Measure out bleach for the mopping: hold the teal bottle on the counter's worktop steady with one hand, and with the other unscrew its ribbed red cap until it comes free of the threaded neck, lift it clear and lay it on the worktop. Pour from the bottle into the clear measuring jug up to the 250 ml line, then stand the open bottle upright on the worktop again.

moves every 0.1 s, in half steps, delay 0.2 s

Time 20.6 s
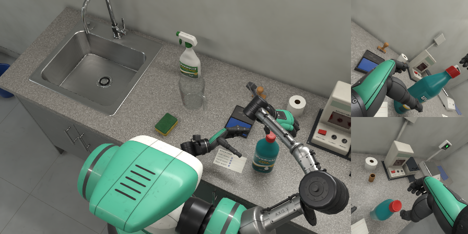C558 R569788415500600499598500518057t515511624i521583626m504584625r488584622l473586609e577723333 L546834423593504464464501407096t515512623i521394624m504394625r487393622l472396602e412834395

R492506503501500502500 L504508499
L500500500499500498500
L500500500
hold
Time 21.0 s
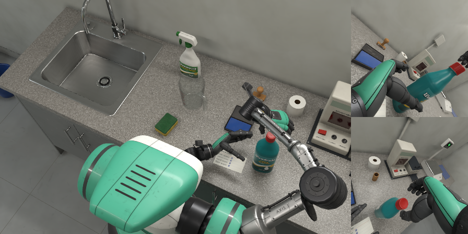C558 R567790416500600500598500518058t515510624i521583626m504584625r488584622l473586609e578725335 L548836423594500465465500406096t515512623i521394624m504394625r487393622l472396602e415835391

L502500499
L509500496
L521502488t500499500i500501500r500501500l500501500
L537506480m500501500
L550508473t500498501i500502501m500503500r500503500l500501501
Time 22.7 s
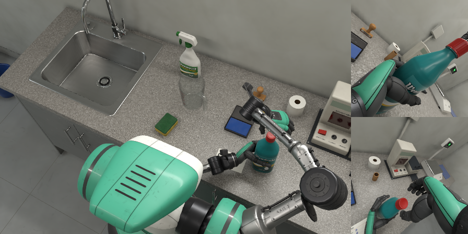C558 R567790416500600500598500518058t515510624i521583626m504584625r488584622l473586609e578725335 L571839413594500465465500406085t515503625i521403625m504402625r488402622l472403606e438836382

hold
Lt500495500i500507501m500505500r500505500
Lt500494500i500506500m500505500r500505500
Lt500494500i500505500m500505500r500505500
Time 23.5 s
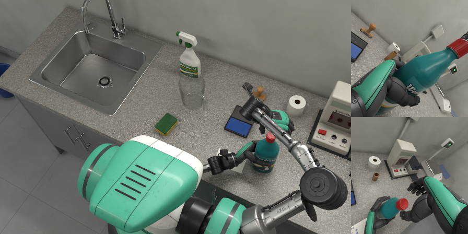C558 R567790416500600500598500518058t515510624i521583626m504584625r488584622l473586609e578725335 L571839413594500465465500406066t515495624i521415625m504412625r488412622l473404607e438836382

Lt500501500i500499500m500505500r500505500
Li500499500m500505500r500505500
Lt500497500i500501500m499500500r499500500l500501501
Lt501479499i500510499m500503499r500502500l500502501
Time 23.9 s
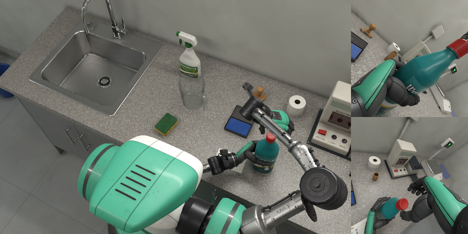C558 R567790416500600500598500518058t515510624i521583626m504584625r488584622l473586609e578725335 L571839413594500465465500406063t515495624i521416625m504418625r488418622l473404606e438836382

Lt502463494i500519497m500507498r500504500l500502501
Lt503455489i499523496m501512497r501506499
Lt503458490l500502501
Lt503457489i499525496m500514498r500507499l500503501
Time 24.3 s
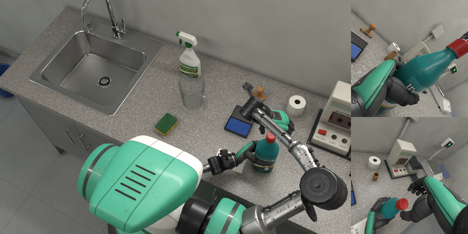C558 R567790416500600500598500518058t515510624i521583626m504584625r488584622l473586609e578725335 L571839412594500465465500406057t515491624i521418625m504418625r487417622l472405607e438836382

L500500500
Lm500514497
Lt502458489i500526495l500505502
hold
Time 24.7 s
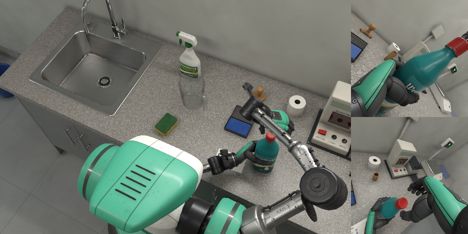C558 R567790416500600500598500518058t515510624i521583626m504584625r488584622l473586609e578725335 L571839413594500465465501406056t516490624i520418625m504418625r487417621l472408608e438836382

Rt500501500r500498500l500498500
R500506500t500506500i500497500m500498500 Ll501502501
R499514498t500503500m500497500r500498500 Lt500457488r501507500l501501500
R498526497t500507500i500496500r500497500l500498500
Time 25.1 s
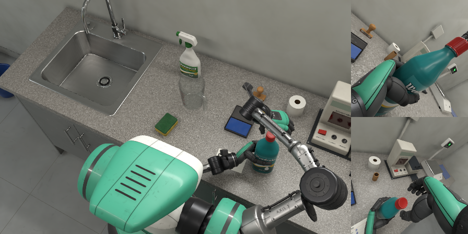C558 R567790416500600500598500518056t515512624i521583626m504583625r488583622l473584610e578725335 L571839413594500465465501406056t517490624i521418625m504419625r487418621l472409609e438836382

R499532496t501517497i500491499m500494499r500496500l500497500
R501536497t500502500i500498500m500499500
R499532498t500496500m500498500
R499526498t499491501
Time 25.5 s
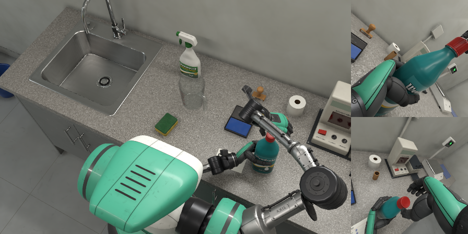C558 R567795415500600500598500518039t516523623i521576625m504579625r488580622l473582610e578727336 L571839413593500465465501407056t517491624i521419625m504419625r488418622l473409608e438836382

R500516500
R500508500t500499500
R500502500
Lt499456489i499524496
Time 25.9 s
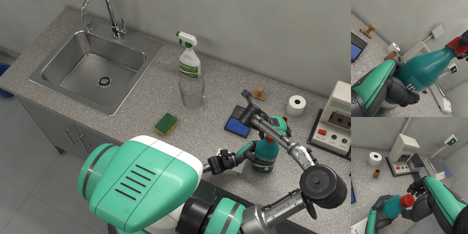C558 R567800415500600500598500518048t515515624i521578626m504578625r488579622l473581610e579728337 L571839413594500465465501406056t517491624i521419625m504419625r488418622l473409608e438836382

Rt500504500i500496500m500497500r500497500l500498500
Rt500505500i500495500m500495500r500495500l500496500
Rt500505500i500495500m500495500r500495500
Rt500504500i500495500m500495500r500495500l500496500
Rt500504500i500495500m500495500r500495500l500496500
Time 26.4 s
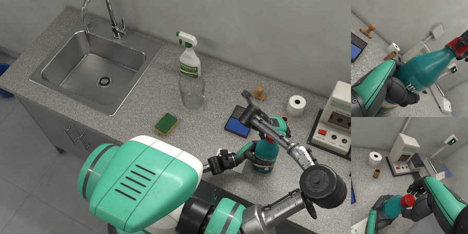C558 R567800415500600500598500518039t515519624i521573626m504574625r488575622l473578609e579728337 L571839413594500465465501406056t516491624i521419625m504419625r488418622l473409608e438836382

Rt500504500i500494500m500495500r500495500l500496500 Lt498456488l501500500
Rt500501500i500494500m500495500r500495500l500496500
Rt500499500i500499500m500495500r500495500l500496500
Rm500498500r500495500l500496500
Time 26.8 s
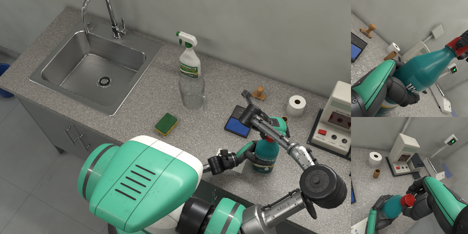C558 R567800415500600500598500518032t515522624i521569626m504569625r488569622l473574609e579728337 L571839412594500465465501406056t516491624i521419625m504419625r488418622l473409608e438836382

Rt502518496i500491498m500497499r500495500l500492500 Lt498456489m501512498l501500500
Rt503533490i499483495m500494497
Rm500493497
Rt502530490i499482494m500491496r500498500l500497500
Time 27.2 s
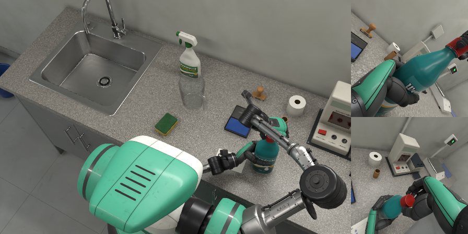C558 R567800415500600500598500518029t515523624i521567626m504567626r488563622l472567610e579728337 L571838412594500465465500406056t515491624i521419625m504419625r488418622l473407608e438836382

Ri500481494m500490497 Li500524495l500499500
Rt503530489i500480493
Rt503531489
Rt503532488i499480493m501489496
Ri499479493
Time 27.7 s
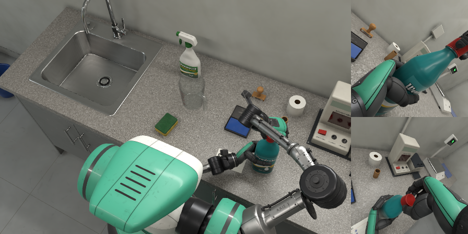C558 R567800415500600500598500518027t515525624i522567626m503567626r488561622l472562610e579728337 L571839412594500465465500406056t515491624i521419625m504419626r488418622l473406607e438836382

R500500500500488500500
R500500500500472500500
R500500500500444500500t502534487
R499500498501418502500t501538484i498476491m501488495
R499498498501402502500t498539483i498475490e542548409
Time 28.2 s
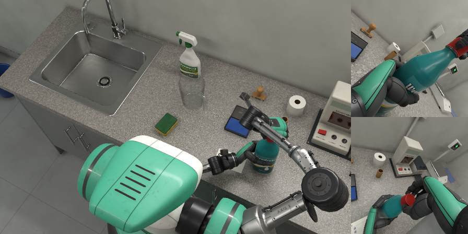C558 R567800415500600499593500536026t520525624i522567626m504566625r488561622l472562610e581729332 L571838413594500465465500406056t515490624i521419625m504419626r488418622l473406607e438836382

R498498497501396502500i498474490
R497498499501394502500t491537484
R497498499501392502500t488536484i500472490
R497500499501396502500
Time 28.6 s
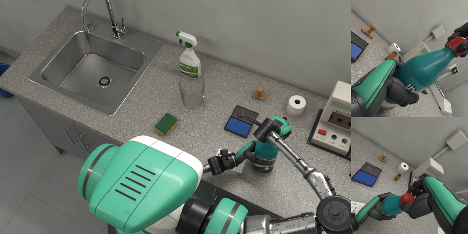C558 R567800415500600499550501587024t526527624i520568626m503564624r488561622l472562610e587738315 L571838413594500466466500406056t515490624i521419625m504419626r488417622l473406607e438836381

R501500497501400502500e511544470
R503500498501404502500i495477491m501485494
R503500498501404502500
R503500498501404502500t508537485m500483494
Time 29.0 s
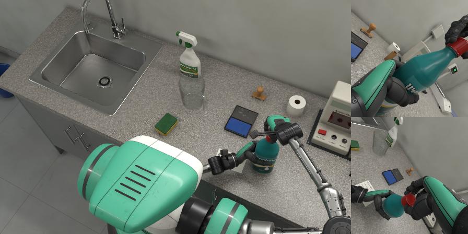C558 R567799415500600500475500597026t509526623i524565626m504570626r488561622l472562610e590746309 L572838412594500465465500406056t515490624i521419625m504419626r488417622l473406607e438836382

R503500498498400501500e501492550
R503500501498402501500
R503500501498412501500
R500500500498432501500t504526492i499484495m501489497e492486559
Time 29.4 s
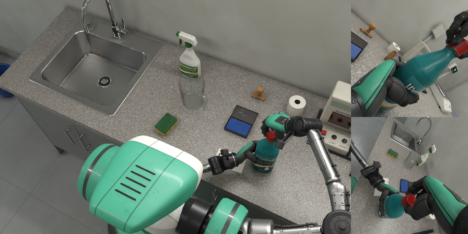C558 R567799414500600500421500561026t512526624i521566626m503569625r488561622l472562610e590746317 L572838413594500465465500406056t515490624i521419625m504419626r488417622l473406607e438836382

R500500500498460501500t500506499i500496499m500498499
Rt499500500i500501500m500501500r500501500l500501500
Rt499499500i500501500m500502500r500502500l500502500
Rt499499500i499501500m500502500r500503500l500503500
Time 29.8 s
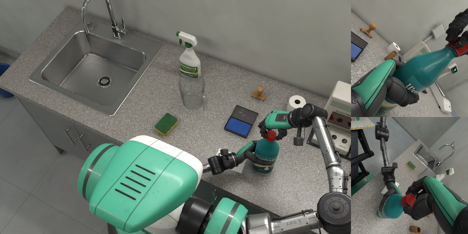C558 R567799414500600501409499540030t512524624i522568626m503570626r488561622l472563610e589745325 L572838413594500465465500406056t515490624i521419625m504419626r488417622l473406607e438836382

Rt499498500i499501500m500502500r500503500l500503500
Rt500493499i499506499m500506499r500509500l500509500
R500500500t501491500i499510499m501509500r500514500l500515500
Rt502494500i500510499m501506500r500511500l500512500
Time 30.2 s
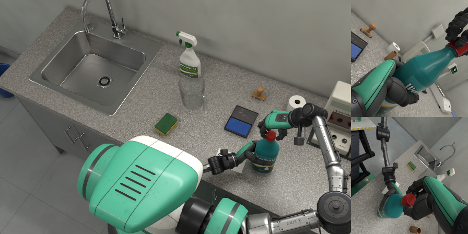C558 R567799414500600500409500540035t512522624i521571626m503573626r488566622l472567610e589745325 L571839412593500465465500407056t515490624i521419625m504419626r488417622l473406607e438836382

Rt502498501i500504500m501501500r500507500l500507499
R500500500500504500500t502500500 Ll499500500
R500500500500522500500i500498500
R498500501500544500500
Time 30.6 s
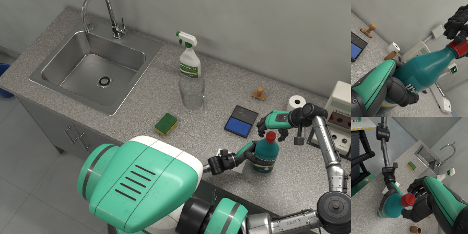C558 R567799414500600500409500541048t514516624i521579625m504578625r488577622l472579609e589745325 L571839412594500465465500406056t515490624i521419625m504419626r488417622l473406607e438836382

R498500501499572498500 L500500500500500500500
R498500501499590498500
R497498502502600499500
R495498503502598499500
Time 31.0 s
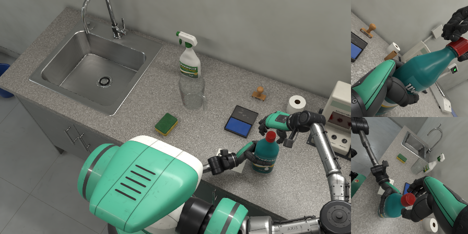C558 R567800414500600499435501576047t515516624i521578625m504578625r488577622l472580609e589743315 L571839412594500465465500406056t515490624i521419625m504419626r488417622l472406607e438836382

R495498503502594499500e476444475
R498498504500590500500 L499500503
R499498503499588498500
R501498502499588498500
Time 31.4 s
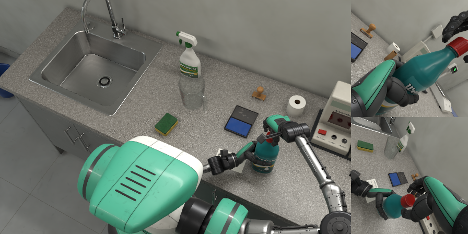C558 R567799415500600500495500600047t515516624i521578625m504578625r488578622l472580609e585734310 L571839412594500465465500406056t515490624i521419625m504419626r488417622l472406607e438836382

R502500503499592498500e455430548
R502500503499598498500e477466559
R502500503499604498500e499504573
R505498504499606498500e513530583
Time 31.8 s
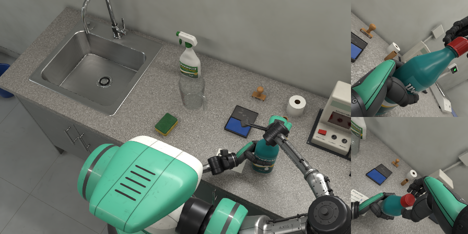C558 R567799415499600500555501584047t515516624i521578625m504578625r488578622l472580609e578721318 L571838412594500465465500406056t515490624i521419625m504419626r488417622l472405607e438836382

R504500502499598498500e507532588
R501502502499584498500e501530579
R500500500499562498500
R500500500497534499500e495510532
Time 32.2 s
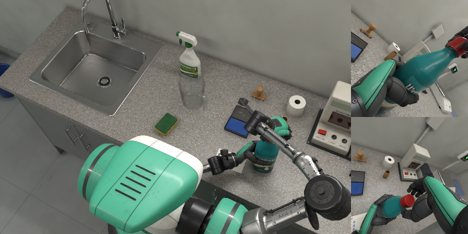C558 R567799416500600501596500526047t515516624i521578625m504578625r488578622l472580609e579727333 L571838413594500465465500406056t515490624i521419625m504419626r488417622l472405607e438836382

hold
hold
Rt500505500i500496500m500495500r500495500l500494500
R500500500
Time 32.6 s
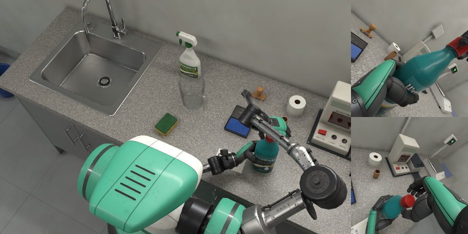C558 R567799415500600500598500517047t515516624i521578625m504578625r488578622l472580609e579728337 L571839413594500465465500406056t515490624i521419625m504419626r488417622l472405607e438836382

Ri500496500m500495500r500495500l500494500
Rt500503500i500496500m500495500r500495500l500494500
Rt500503500i500496500m500495500r500495500l501494500
Rt500500501i500496500m500495500r500495500l501494500
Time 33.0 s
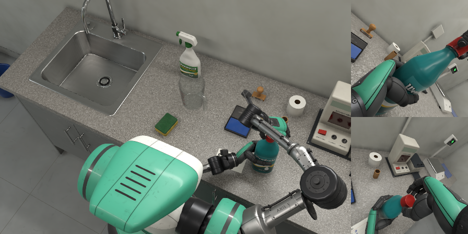C558 R567799415500600500598500518037t515520624i521573625m504572625r488572622l472572609e579728337 L571839413594500465465500406056t515490624i521419625m504419626r488417622l472405607e438836382

Rt500498500i500496500m500495500r500495500l500495500
Ri500496500m500495500r500495500l500496500
Ri500496500m500499500r500495500l500496500
Ri500496500r500495500l500495500
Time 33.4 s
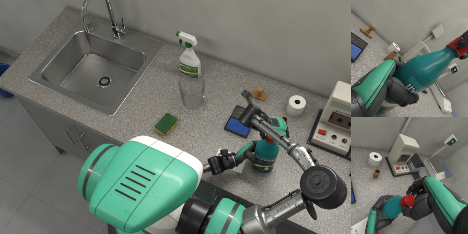C558 R567799415500600500598500518033t515519624i521567625m504566626r488564622l472565609e579728337 L571838413594500465465500406056t515490624i521419625m504419626r488417622l472405607e438836382

Ri500496500r500495500 L500500500
Rt501508499i500498499m500497499r500499500l500499500
Rt502521496i500491497m500494498l500501500
Rt502523495i500490497m500493498
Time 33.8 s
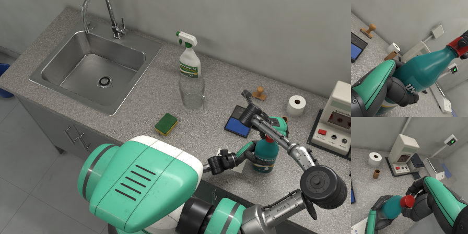C558 R567799415500600500598500518031t515519624i521565625m504566625r488560622l472561609e579728337 L571838413594500465465500406056t515490624i521419625m504419626r488417622l472405607e438836382

R500500500500492500500t502523494i499488496m500492497
R498500501500476500500t502526493i499486496m501491497
R500500500500450500500t502527491i499485495m501490496
R499500498501422502500t502529491i499483495m501488496r500499500l500499500
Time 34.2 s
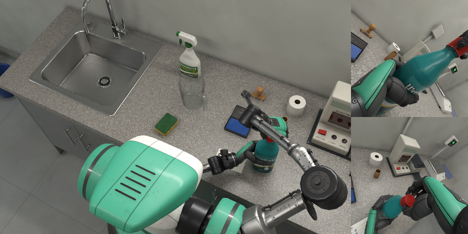C558 R567799416500600500597500524027t515523624i521565625m503565625r488561622l472562609e580728335 L571838413594500465465500406056t515490624i521419625m504419626r488417622l472405607e438836382

R498500497501404502500t502531490i499482494r500498500l500498500
R498500497501398502500t502534488i499479493m501487496 Lt500457490m500513497r501508499l501500500
R499500498501396502500t503538485i499477492m501486495e532562415
R499500498501396502500t503540483i499476491m501485494
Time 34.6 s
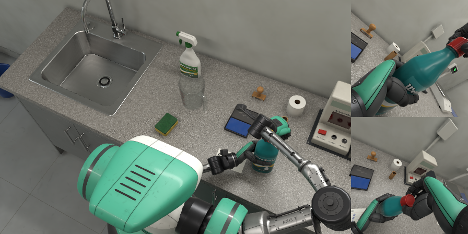C558 R567799415500600499567501574027t516523624i521565625m504565626r488559622l472561609e586735320 L571839412594500465465500406056t515490624i521419625m504419626r488417622l472405607e438836382

R501500497501396502500
R501502497501400502500
R501502497501404502500
R501502497501406502500e508528509 Lt501457489r501507499l499500500
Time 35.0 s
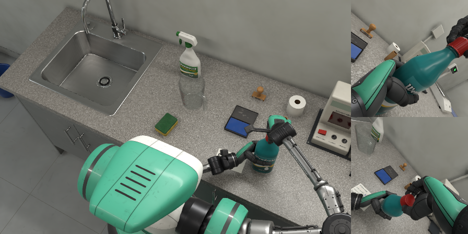C558 R567799415501600500494500600026t516524624i524565626m504565626r488559622l472560609e589744309 L571839412594500465465500406056t515490624i521419625m504419626r488417622l473405607e438836382

R503502498499404503500
R503502498499400503500e501496548
R503502498499400503500
R502500499501410502500e495486567
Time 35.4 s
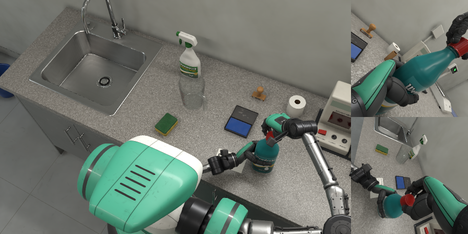C558 R567799414501600500434500575026t516524624i524565626m504566626r488559622l472560609e590747313 L572839412594500465465500406056t515490624i521419625m504419626r488417621l473405607e438836382

R502500499498426501500e491482562
R502494499498454501500
R502490499t503538484i496476490m501483493
R500490500
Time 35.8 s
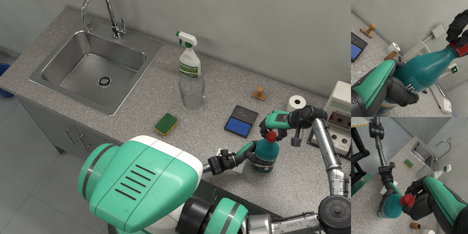C558 R567798414500600500409500542026t515525624i524565626m504566626r488559622l472560609e589744324 L572838412594500465465500406056t515490624i521419625m504419626r488417621l473405607e438836382

Rt503535486i497477491m501484493
Rt503536486
Rt503538484i500475490
Rm501483492
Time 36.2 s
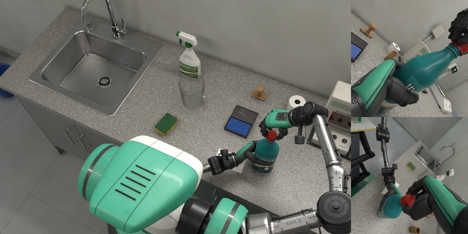C558 R567797414500600500408500540026t515524624i520566626m504566626r488559622l472560609e589744325 L572839412594500465465500406056t515490624i521419625m504419626r488417621l473405607e438836382

R502494499
R502488499t502535486i499477491m501484493
R503478498500502500500t502536486
R505470497500504500500t503538484i498476490m501483492
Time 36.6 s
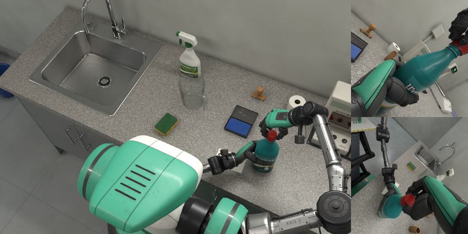C558 R567796414500600500408500540026t515524624i522566626m503566626r488559622l472560609e589744325 L572839412594500465465500406056t515490624i521419625m504419626r488417621l473405607e438836382

R516466491500510500500
R528468484500516500500
R541480475499524498500t503535486i499477491m502484493
R552492469499532498500t501528491i500481494m502486495
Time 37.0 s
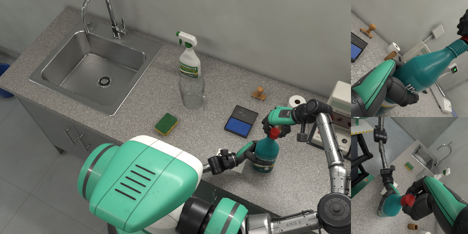C558 R570790413500600500411500546026t515524624i521566625m503565626r488559622l472560609e589743321 L571839413594500465465500406056t515490624i521419625m504419626r488417621l473405607e438836382

R560502467500538500500t501527492i499482494
R561510465500540500500t502531489i499480493m501485494 Lt502457489i499524496m500513496r500507499
R558522468500540500500t503536486i498479492
R548538472500538500500t504540484i499477491m501484493
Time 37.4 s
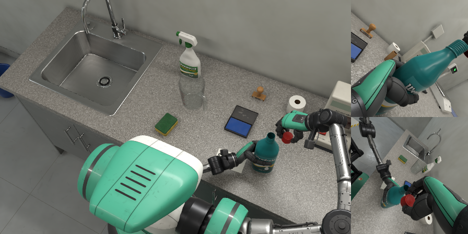C558 R583791405500600500428500569027t514523624i521565625m503565626r488559622l472560609e590746310 L571839413594500465465500406056t515490624i521419625m504419625r488417621l473405607e438836382

R536560478500536500500
R521580485499534498500t503536486i499478492
R513598491499532498500t502529491i499483494m502487495
R508608494499532498500t502532489i499481493m502486494
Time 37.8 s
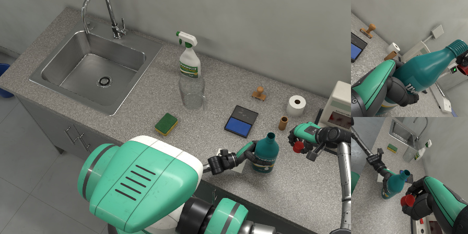C558 R590804401500600500447500585027t515524624i521565625m503565626r488559622l472560609e590753301 L571839413594500465465501406056t515490624i521419625m504419625r488417621l472405607e438836382

R507612495500532500500t503536486i500479492m502485493
R507612495500532500500t503540484i499477491m501484493
R507612495502532499500
R507612495502532499500t504539484e502502511
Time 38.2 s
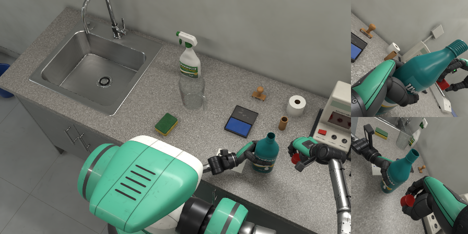C558 R592826400500600499467501594027t514524624i522565625m505566626r488559622l472560609e590758298 L571838413594500465465501406056t515490624i521419625m504419625r488417621l472405607e438836382

R504606495502528499500e504490524
R505596497499524498500e506482537
R503584498499518498500e506486544
R503570498502512499500e505496540
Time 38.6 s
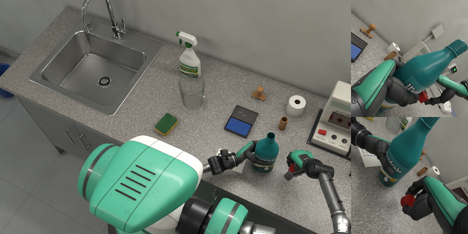C558 R593847400500600499485501599027t514524624i521565625m505566626r488559622l472560609e591757303 L571838413594500465465501406056t515490624i521419625m504419625r488417621l472405607e438836382

R502554499502506499500
R502540499
R500528500t504536486i499479492e502500528
R500520500t503529491i499483494m500486494
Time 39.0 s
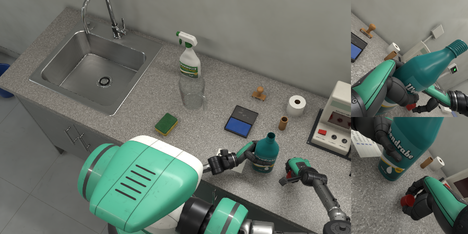C558 R593858399500600500489500599027t514524624i521565625m505566626r488559622l472560609e592757310 L571839413594500465465501406056t515490624i521419625m504419625r488417621l472405607e438836382

R501510502t503528491
hold
Rt503531490i499482494
Rt504535488i499480493m501485494
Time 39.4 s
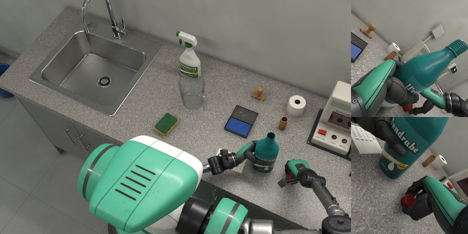C558 R593859400500600500489500599027t514523624i521565625m504565626r488559622l472560609e592757312 L571839412594500465465501406056t515490624i521419625m504419625r488417621l472405607e438836382

Rt504538485i498478492m501484493
Rt503531490i498483494m501488495 L498498501
Rt501511498i499494499m500496499 L493490505
Rt500499500i501500500m500501500r500501500 L488480511
Rt500499500i501501500m500501500r500502500l500502500 L475462520500498500500
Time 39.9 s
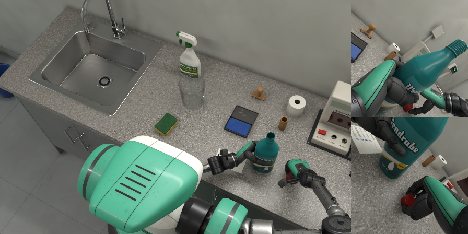C558 R593859400500600500489500599027t515523624i521565626m504565626r488559622l472560609e592757312 L571838413594500465465500406056t515490624i520419625m504419625r488417621l472405607e438836383

Rt500498500i501502500m500502500r500503500l500503500 L461448529503494501500
Rt500498500i500502500m500502500r500503500l500504500 L446444537503486505500
Rt500496500i500506500m500506500r500507500l500507500 L433446543503478508500
R499500498t500493499i499510499m500511499r500514500l500515500 L423454547504472509500e460510462
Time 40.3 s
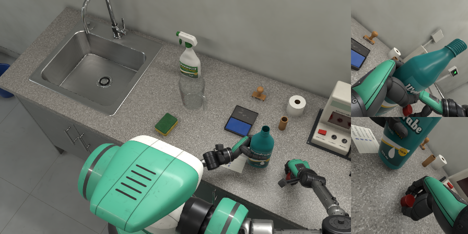C558 R593860400500600500489500599033t515520624i522567626m503568626r488562622l472563609e592757312 L564830419595502469469501405055t515490624i520419625m504419625r487417621l472405607e431837385

Rt500490500i499514500m501514500r500518500l500517501 L419464548504466509500e467508445
Rt500487500i499516500m501516500r500521500l500519500 L416470550502462511500
Ri500512500m500512500l501512500 L416470550502460511500
Rr500509500 L416472550503462512500e489502445
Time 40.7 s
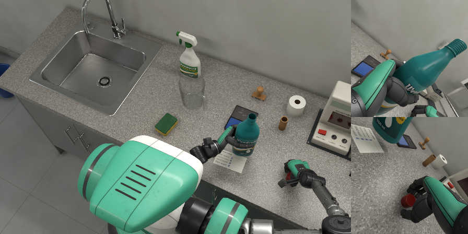C558 R593860400500600500489500599062t515508624i521585626m504585626r488584622l472585610e592757312 L546823431599510494494501400055t515490624i520419625m504419625r487417621l472405607e424839375

Ri500503500l501502500 L417472549503462512500e480500475
Rl500503499 L417472552503460512500e470500506
L417472552503460512500e465498526
R500494500 L417472552503460512500e462496543
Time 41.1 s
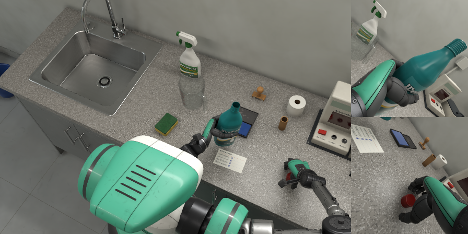C558 R593860400500600500489500599070t515504624i521590626m504589625r488589622l473590609e592757312 L529818442596519520520504402055t515490624i520419625m504419625r487417621l472405607e419839369

R500488500 L418474554506462513500e467496540
R499476498 L418480554507464514500e479496522
R498468497 L419488555509466516500e486498507
R497454495 L417496556510466518500e485498503
